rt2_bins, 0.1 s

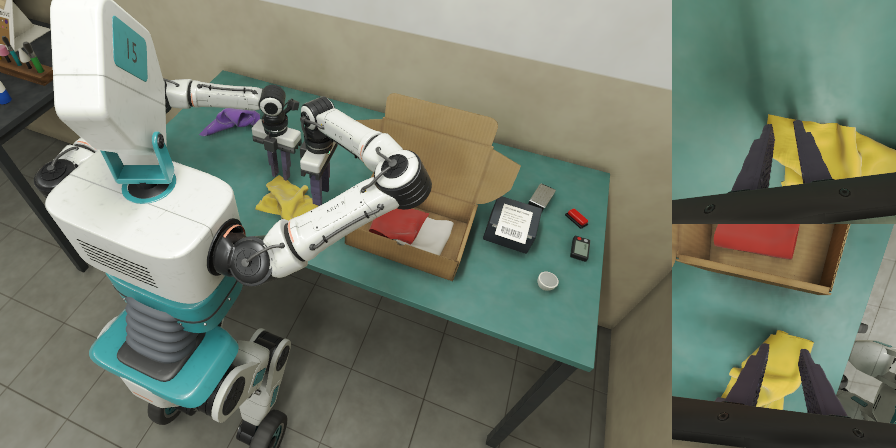R 391 -209 118, 0 0 -100, -100 -7 0, 40. L 487 -31 34, 0 0 -100, 0 -100 0, 27. Base. Camera -360 -579 1018, 58 25 -77, 40 -91 1

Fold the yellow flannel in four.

0 128 128 128 128 128 128 175 128 128 128 127 128 113 191 128 128 128
